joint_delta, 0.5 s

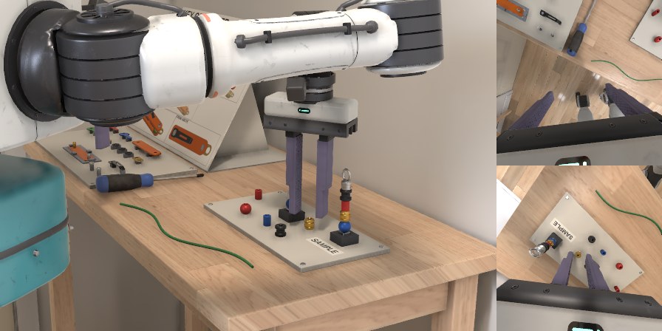R joints 96 46 -101 91 -86 82 -136, 507 -257 43, 0 0 -100, 0 100 0, 31. L joints 104 35 -95 107 -78 90 -109, 423 123 128, 0 0 -100, 0 -100 0, 128. Torso joints 345. Base. Camera -580 -701 448, 86 43 -28, 45 -89 0

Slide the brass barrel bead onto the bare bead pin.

R481502494497487481497500
